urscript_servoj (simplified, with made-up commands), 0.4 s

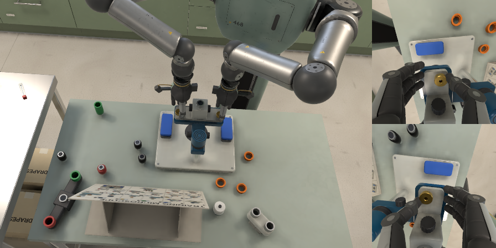R joints 104 37 -121 137 -67 -9 -27, 343 -167 188, 2 0 -100, -85 -53 -1, 44, tips 0 -34 145, 23 28 147, 0 28 147, -23 28 147. L joints 100 1 -111 128 -68 -5 46, 286 -11 187, 1 1 -100, 98 21 1, 43, tips 0 33 146, 23 -28 147, 0 -28 147, -23 -28 147. Torso joints 784. Base. Camera 1008 96 1182, -51 -18 -84, -40 91 5
right: servoj([1.8074, 0.6497, -2.1043, 2.3953, -1.1654, -0.1648, -0.4629])
right: rq_move(166)
right: set_thumb([0.000, -0.034, 0.145])
right: set_index([0.023, 0.028, 0.147])
right: set_middle([0.000, 0.028, 0.147])
right: set_ring([-0.023, 0.028, 0.147])
left: servoj([1.7420, 0.0106, -1.9329, 2.2282, -1.1921, -0.0795, 0.8075])
left: rq_move(168)
left: set_thumb([0.000, 0.033, 0.146])
left: set_index([0.023, -0.028, 0.147])
left: set_middle([0.000, -0.028, 0.147])
left: set_ring([-0.023, -0.028, 0.147])
set_torso([0.784])
set_base([0.000, 0.000, 0.0000])

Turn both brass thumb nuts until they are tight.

right: servoj([1.8239, 0.6701, -2.1186, 2.3313, -1.1581, -0.1277, -0.5407])
right: rq_move(177)
right: set_thumb([0.000, -0.028, 0.145])
right: set_index([0.023, 0.028, 0.146])
right: set_ring([-0.023, 0.028, 0.146])
left: servoj([1.7383, 0.0005, -1.9252, 2.1524, -1.1836, -0.0514, 0.7440])
left: rq_move(175)
left: set_thumb([0.000, 0.029, 0.145])
left: set_index([0.023, -0.027, 0.146])
left: set_ring([-0.023, -0.028, 0.146])
set_base([0.000, 0.000, -0.0011])
